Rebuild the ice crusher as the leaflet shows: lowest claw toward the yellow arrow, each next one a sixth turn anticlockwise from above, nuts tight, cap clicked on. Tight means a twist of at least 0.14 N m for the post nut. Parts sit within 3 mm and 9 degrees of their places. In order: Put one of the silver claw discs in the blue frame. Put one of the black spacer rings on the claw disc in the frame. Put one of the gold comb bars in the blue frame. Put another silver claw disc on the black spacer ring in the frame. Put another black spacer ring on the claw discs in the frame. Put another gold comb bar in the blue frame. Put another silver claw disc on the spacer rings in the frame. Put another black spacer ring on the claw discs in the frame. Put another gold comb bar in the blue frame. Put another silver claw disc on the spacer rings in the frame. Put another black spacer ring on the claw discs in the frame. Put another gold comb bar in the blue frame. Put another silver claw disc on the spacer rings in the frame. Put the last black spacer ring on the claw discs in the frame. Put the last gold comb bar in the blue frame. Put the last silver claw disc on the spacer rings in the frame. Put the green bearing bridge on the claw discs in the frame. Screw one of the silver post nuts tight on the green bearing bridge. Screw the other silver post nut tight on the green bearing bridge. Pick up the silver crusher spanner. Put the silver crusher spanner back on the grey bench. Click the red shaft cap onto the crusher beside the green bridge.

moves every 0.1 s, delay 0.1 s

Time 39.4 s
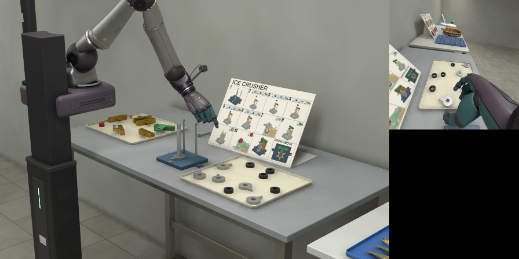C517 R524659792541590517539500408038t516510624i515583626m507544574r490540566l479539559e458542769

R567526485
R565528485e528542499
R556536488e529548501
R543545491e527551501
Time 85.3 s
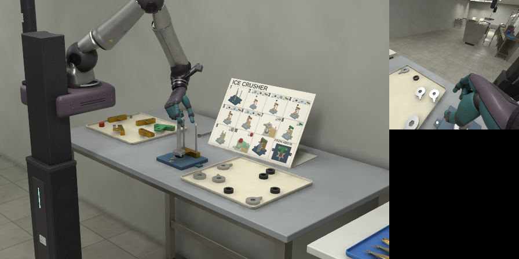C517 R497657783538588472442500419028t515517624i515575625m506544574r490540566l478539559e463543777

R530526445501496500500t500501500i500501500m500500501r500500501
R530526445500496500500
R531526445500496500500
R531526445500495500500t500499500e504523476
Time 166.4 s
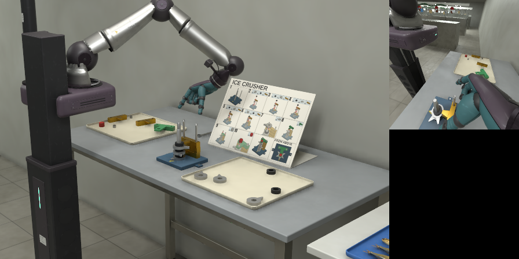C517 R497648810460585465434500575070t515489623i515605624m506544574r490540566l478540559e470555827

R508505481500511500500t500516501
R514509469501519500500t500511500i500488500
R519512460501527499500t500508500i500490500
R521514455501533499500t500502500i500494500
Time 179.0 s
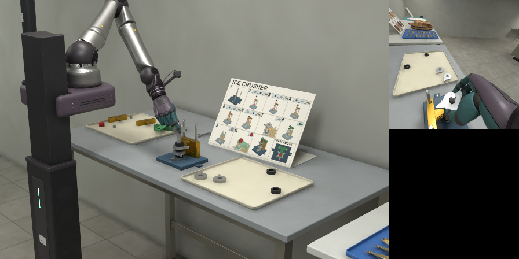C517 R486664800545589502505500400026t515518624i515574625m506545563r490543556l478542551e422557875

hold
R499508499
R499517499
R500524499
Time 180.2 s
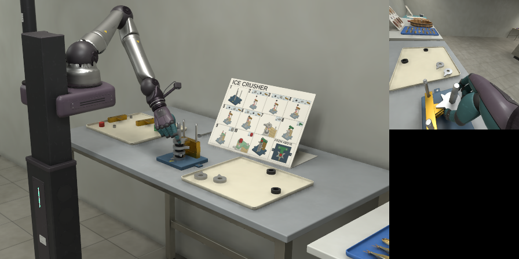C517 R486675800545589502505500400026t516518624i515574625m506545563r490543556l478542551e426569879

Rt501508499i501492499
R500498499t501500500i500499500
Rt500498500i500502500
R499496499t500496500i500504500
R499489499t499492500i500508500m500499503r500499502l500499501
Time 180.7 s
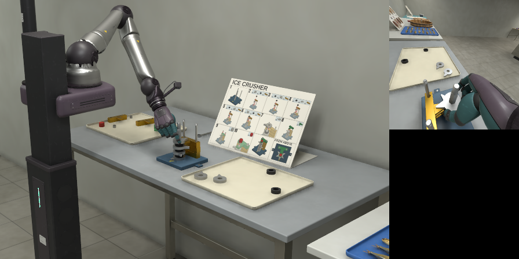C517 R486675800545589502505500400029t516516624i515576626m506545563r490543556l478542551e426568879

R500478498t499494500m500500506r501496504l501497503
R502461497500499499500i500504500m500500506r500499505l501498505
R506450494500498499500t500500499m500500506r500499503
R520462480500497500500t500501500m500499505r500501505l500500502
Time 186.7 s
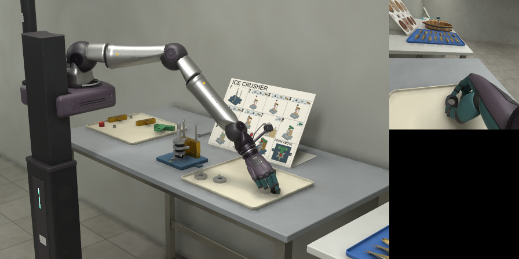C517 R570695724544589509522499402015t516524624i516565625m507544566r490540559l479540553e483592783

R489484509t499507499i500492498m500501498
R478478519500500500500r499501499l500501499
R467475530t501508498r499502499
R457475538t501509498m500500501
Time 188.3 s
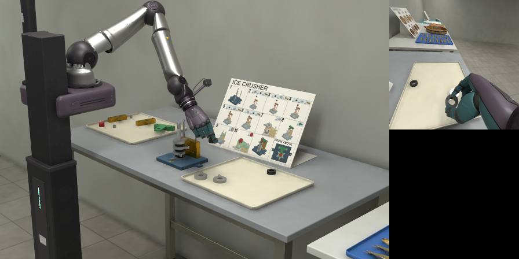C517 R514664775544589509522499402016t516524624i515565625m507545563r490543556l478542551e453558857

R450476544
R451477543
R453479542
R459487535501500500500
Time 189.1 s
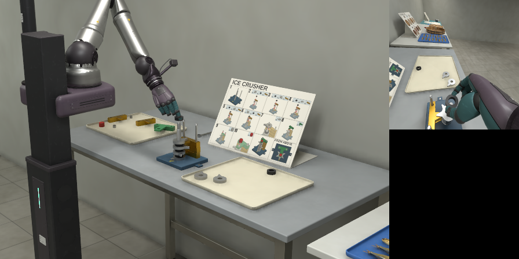C517 R486653800544589510522500402016t516524624i515565625m507545563r490543556l478542551e416547871

hold
Ri501492498m500500501r500499501
hold
hold
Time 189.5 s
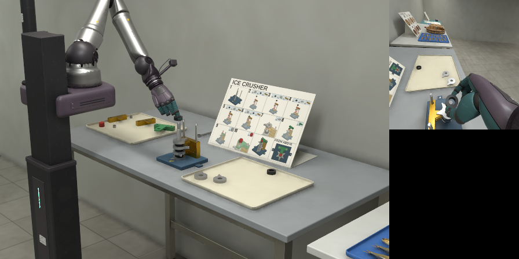C517 R486653800544589510522500402016t516523624i515565626m507545564r490542557l478542551e416546871

R500500498
R501501498
hold
hold
hold
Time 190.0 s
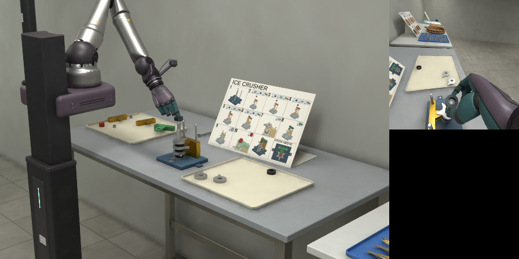C517 R486653800544589510522500402016t516523624i515565626m507545564r490542557l478542551e416547871

R500500497499500499500
R501500495498500499500
R501502496498500499500
R501505497
R500508498
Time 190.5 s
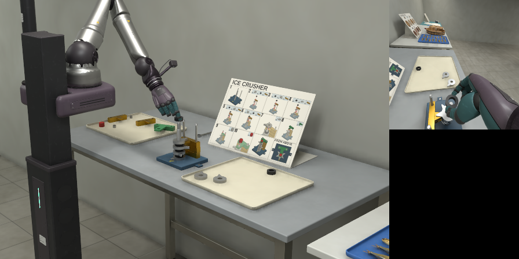C517 R486654799545589508522498402016t516523624i515565626m507545564r490542557l478542551e417550873

R499511498
R499514498e505520510
R499517499e506524511
R500519499e507525511
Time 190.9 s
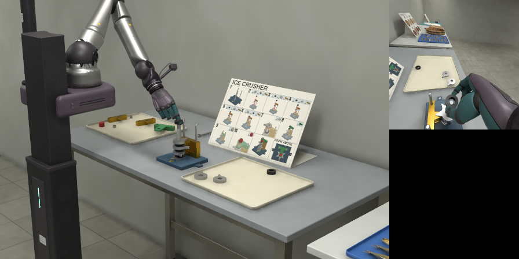C517 R486658799545589508522498402016t516523624i515565626m507545564r490542557l478542551e419556876

R500520499e508525510
R500527499e510532511
R499533498
R500530498
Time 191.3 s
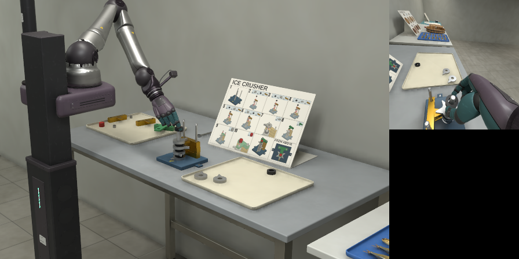C517 R486666799545589508522498402016t516523624i515565626m507545564r490542557l478542551e422567880

R500520498
R500509499
hold
hold
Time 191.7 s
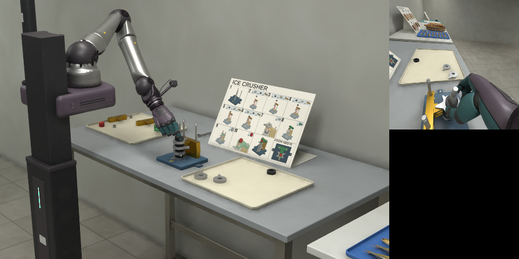C517 R487673799545589508522498402016t516523624i515565626m507545564r490542557l478542551e423573881

Rt500507499i501493499
R500499499t500502500i500498500
Rt500499500i500501500
R500497498t500497500i500503500
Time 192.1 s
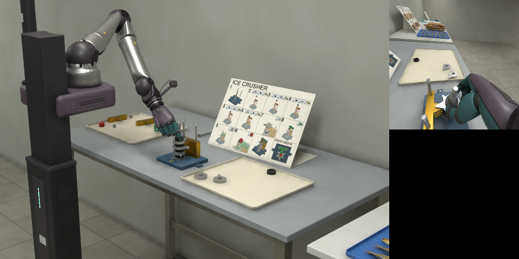C517 R486673799545589508522498402017t516523624i515566626m507545564r490542557l478542551e423573881

R500490498500499500500t500495500i500505500
R500479498500497500500t499484500i500519499m500501503r500499504l500499501
R500465499500487501500t499474500i500528499m500499507l501498505
R499455501501476503500t500474500i501529499m500498508l500499504
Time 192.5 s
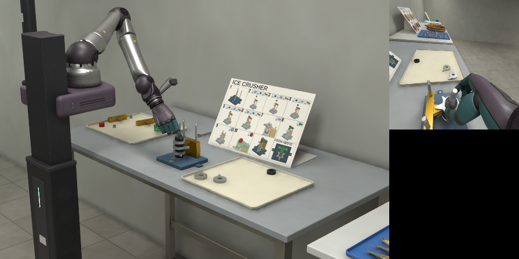C517 R487668799545589509524498403034t516512625i515579626m507545565r490541559l478541552e422566879

R496459512502467504500t500482498m500499507r500498504l500499503e497455480
R492470524504463505500t500490498i501510498l500500502e495462482
R489484536504461506500r500499503e495473487
R487491542504461507500r500500502l500500502e497477486
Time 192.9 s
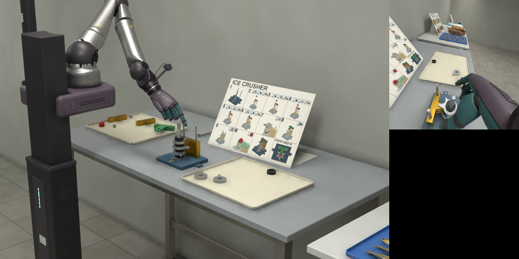C517 R485655805533591527560502420069t515489623i516603625m507544574r490539563l478540556e421552873

R488495544503460508500e500478485
R488496543502460509500r500501502l500500502e502478484
R490496542501460509500e503478483
R490496541501461509500l501500501e502480484
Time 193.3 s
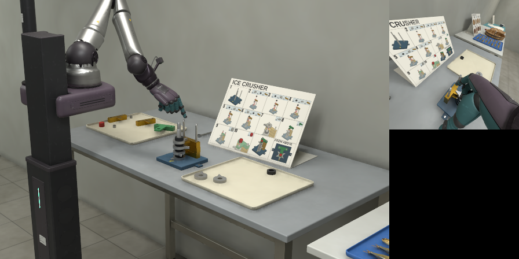C517 R479654822506592539590512457070t515488623i516603625m507544574r490540566l478540559e421544867

R491496540500461509500e500484486
R490496540499461509500e498487489
R490496540498460509500e495491494
R490496541497460508500e493495498
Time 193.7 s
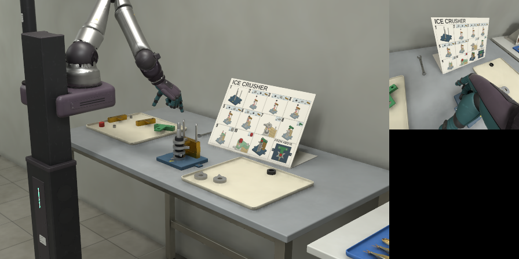C517 R475652837478591535597522503070t515488623i516603625m507544574r490541566l479540559e420539864

R490497540496461507500e491499502
R489497540495462506500e489501504
R488497540494462505500e487503506
R488497540494462504500e486504508
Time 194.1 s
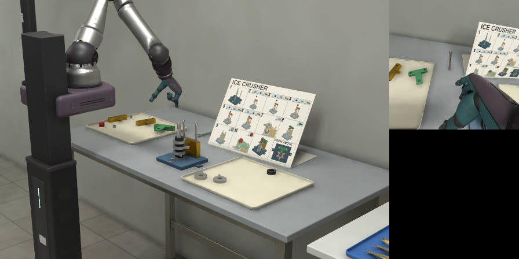C517 R470651852457590510580533551070t515488623i516603625m507544574r490541566l479540559e416539865

R488496540495462502500e485505509
R487496540495462501500
R486496540496462500500
R485497539496462499500
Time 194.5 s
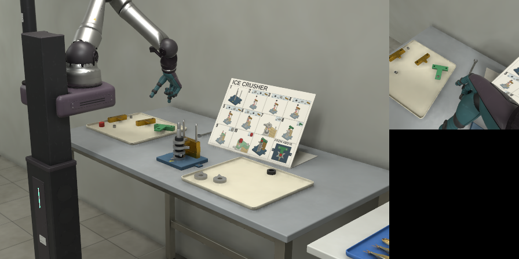C517 R466650864456589486552538576070t515488623i516603625m507544574r490541566l479540559e410541868

R485497538498463498500
R484497538499463497500
R484496538501464496500
R484496538502464496500
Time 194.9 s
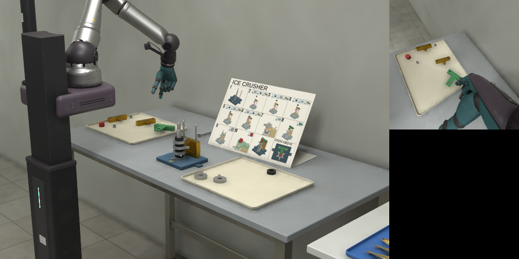C517 R461649878470589465513540591070t515488623i516603625m507544574r490541566l479540559e404542870

R484496536503464497500
R484496536504464497500
R485496535506464498500
R484496535507465498500
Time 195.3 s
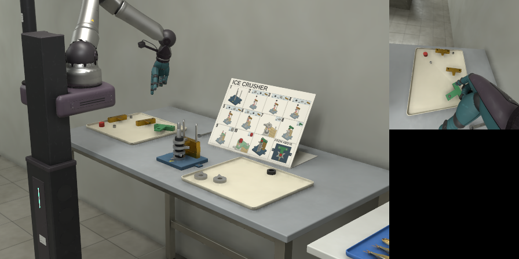C517 R456648891491591459474537589071t515488623i516603625m507544574r490541566l479540559e400543870

R485496535508465500500
R485496535508465501500
R485496535508465502500
R486496535508466503500
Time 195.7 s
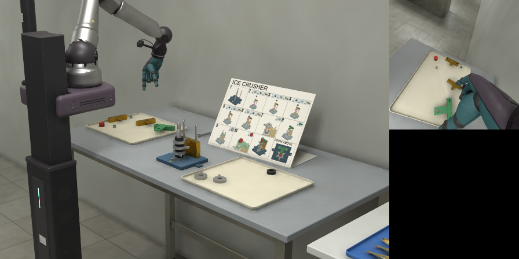C517 R451647906509595469434529569071t515488623i516603625m507544574r490541566l479540559e401544871

R486495535508466504500
R486497534508465506500
R488502531508465507500
R490510526507465507500
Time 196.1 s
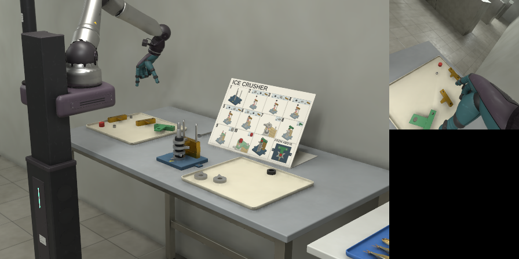C517 R447646918514597482411520542071t515488623i516604624m507544574r490541566l479540559e405549874

R494523516506465508500
R497535507505465508500
R500545501504465508500
R501550499503465508500
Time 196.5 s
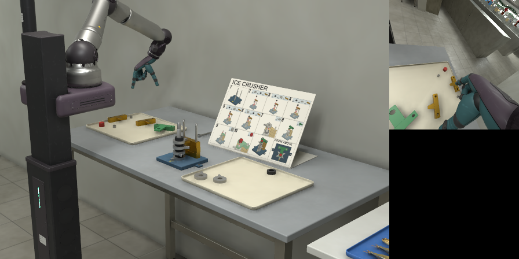C517 R445655925510599494400510501071t515488623i516604624m507544574r490541566l479540559e412561880

R501555498502464507500
R501556497501465507500
R500551497501470505500
R500542498501477503500
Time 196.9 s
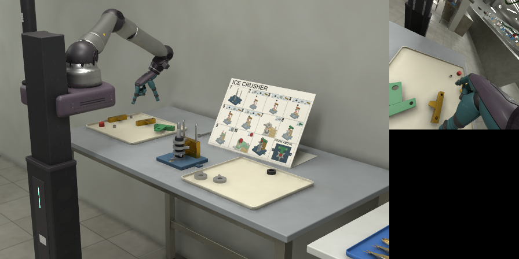C517 R445677925501600499411500455071t515488623i516604624m507544574r490541566l479540559e418580885

R500526498501486501500
R500511498501494501500
hold
hold
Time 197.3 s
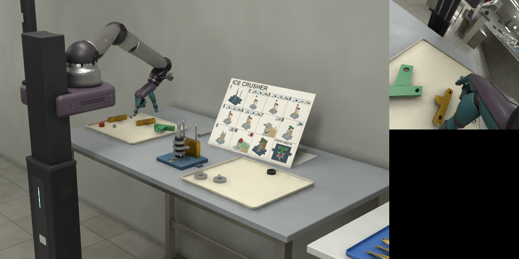C517 R445684925500600500417500444071t515488623i516604624m507544574r490541566l479540559e418587885

R500499499
hold
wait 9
R500508498
R501517498
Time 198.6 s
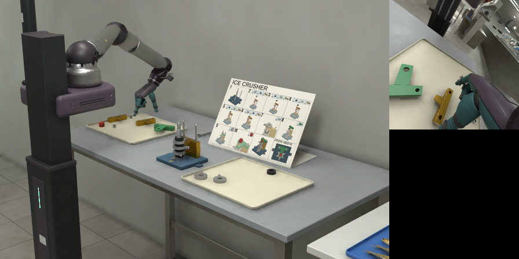C517 R445684925500600500417500444071t515488623i516604624m507544574r490541566l479540559e418587885

R501523498
R500523499
R500518499
R500512498
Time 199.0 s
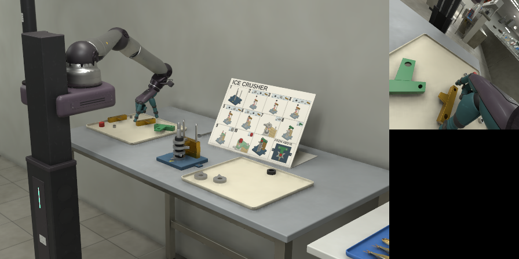C517 R445693925500600500417499444071t515488623i516604624m507544574r490541566l479540559e420594885

R500505498
hold
hold
hold
R500499499
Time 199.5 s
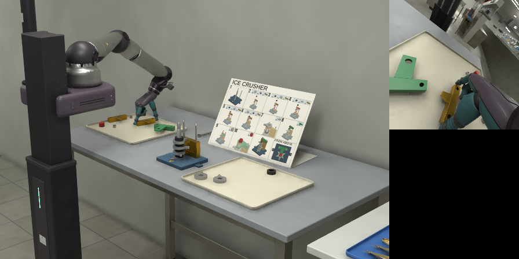C517 R445694925500600500417500444071t515488623i516604624m507544574r490541566l479540559e420595885

hold
hold
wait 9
Rt500510502i500495501
Ri500490501
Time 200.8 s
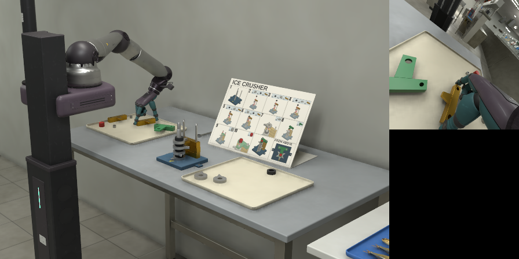C517 R445694925500600500417500444069t515489623i516603625m507544574r490541566l479540559e420595885

Rt500505502i500496501
Rt500515503i500490502m500500499r500500498l500500499
Rt501527503i500479503m500500497r500500497l500500497
Rt501536502i500469503
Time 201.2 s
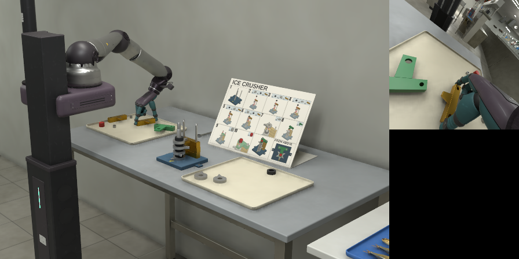C517 R445694925500600500417500444064t515494624i515601625m507544572r490540564l479540557e420595885

Rt501533502i501468503m500500497r500500497
Rm500500497r500500497l501501498
Ri501468503m500500497l501501498
Rm500500497r500500497l501501498
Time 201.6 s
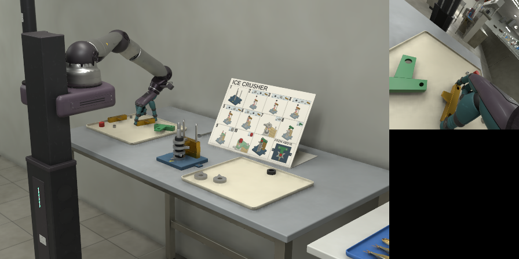C517 R445694925500600500417500444063t515494624i515601625m507544569r490540561l479540555e420595885

Rm500500497l500500498
Rm500500497r500500497l500500498
R500499497
R502492493500501500500m500500497r500501498l500501498
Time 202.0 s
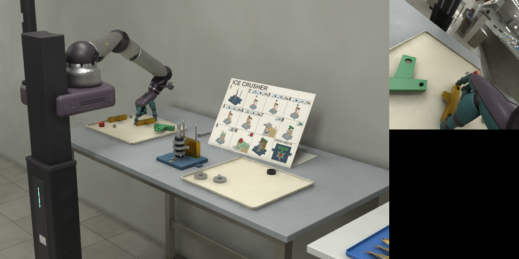C517 R445694925500600500417500444063t515494624i515601625m507544565r490540558l479541553e420595885

R506485486500502500500
R512478472500506500500
R518474459500510500500i502468503m500501499r499501499
R523473447500514500500
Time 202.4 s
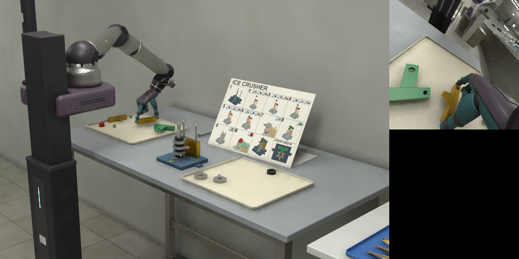C517 R448688917500600500414500450063t515494625i515601625m507544563r490541557l478542551e419585885

R527474441500517500500
R528475437500519500500r500501499
R528475436500521500500
R527475437500522500500
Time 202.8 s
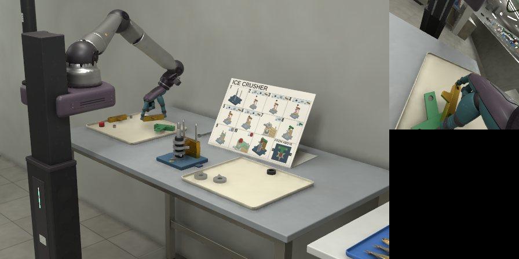C517 R458680896500600501405500470064t515494625i516601625m507545562r490542556l478542551e423570880

R527475437499523500500
R528475437499524500500
R528475437499525500500
R528475437500525500500
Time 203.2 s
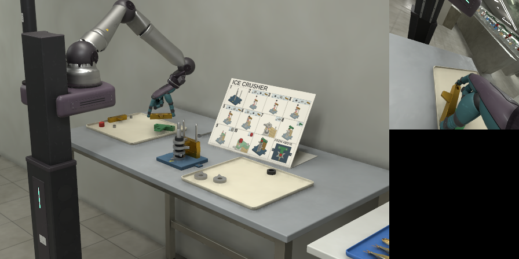C517 R469670871500600500400500504064t515494625i516601625m507545562r490542556l478542551e432560873

R528476437500525500500
R527476437500525500500
R527476437500525500500
R528475437500524500500
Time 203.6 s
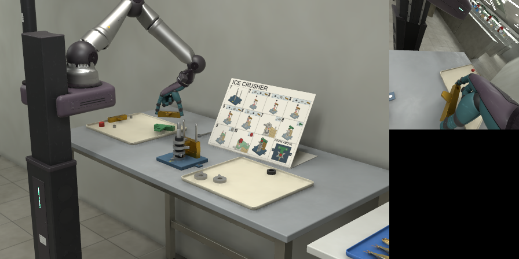C517 R478663851500600500405500530064t515494625i516601625m507545562r490542556l478542551e442554863

R528475438500524500500
R528476437500523500500
R527476438500521500500
R527477438500519500500
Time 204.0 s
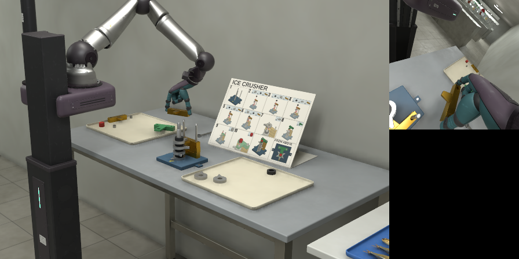C517 R488655829500600501417500556064t515494625i516601625m507545562r490542556l478542551e453551851

R525479441499518500500
R520490451499516500500
R515501464500513500500
R508506480
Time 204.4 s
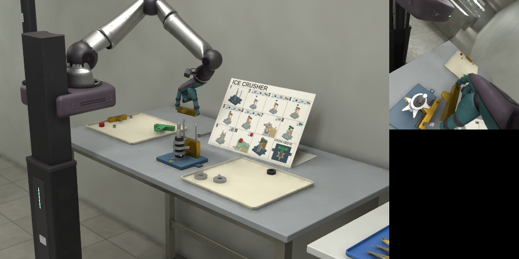C517 R496651811500600500430500572064t515494624i516601625m507545562r490542556l478542551e462552841

R503503491500503500500
hold
Rt502531502
hold
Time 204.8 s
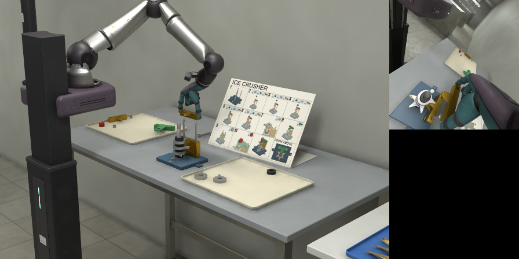C517 R497652809500600500432500574064t515494624i516601625m507545562r490542556l478542551e463553839

R499499500
hold
R499499501
hold
hold
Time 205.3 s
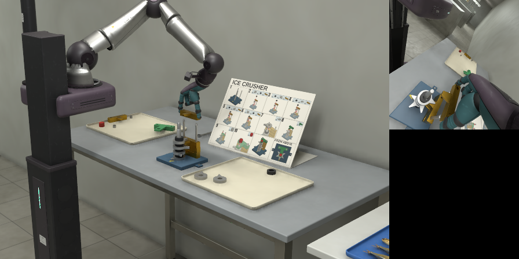C517 R497652809500600500432500574064t516494624i516601625m507545562r490542556l478542551e463553839

hold
R498502499501501499500
R497506499
R497508499501501499500
R498508499
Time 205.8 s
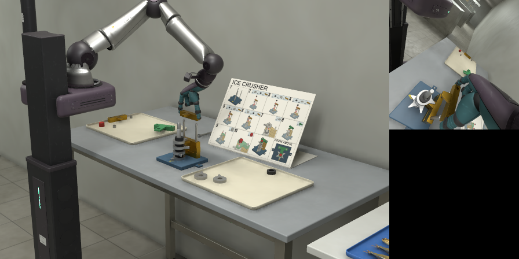C517 R496654809501600501433500574064t516494624i516601625m507545562r490542556l478542551e464553839

R499506499
R499505499
R500504500
R499504500
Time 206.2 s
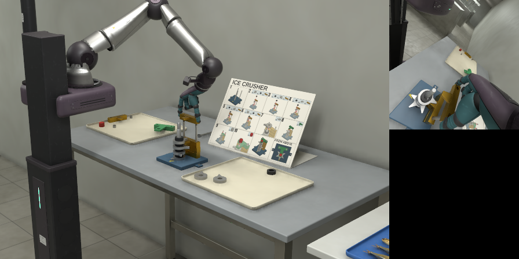C517 R496656809501600501433500574064t516494624i516601625m507545562r490542556l478542551e465555839

R499503500
hold
hold
hold
